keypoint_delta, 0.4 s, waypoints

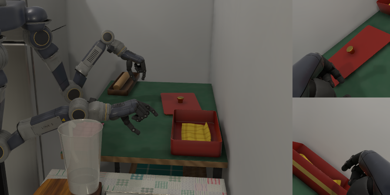R 0 502 1194, 71 70 11, 69 -72 11, 51, tips 15 2 125, 15 92 125, 6 44 74, -10 40 66, -21 39 60. L -35 476 1669, 17 99 -2, -98 17 9, 13, tips 15 -27 124, 15 -67 126, 7 -44 74, -10 -40 66, -21 -39 60. Base. Camera 590, 0 32 95, 100 0 0

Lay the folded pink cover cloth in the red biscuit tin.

R500500500497504500503497501t500500500i500500500m500500501r500500500l500500500 L407525603479499502488503499t500500500i500500500m500500500l500500500 B500500500
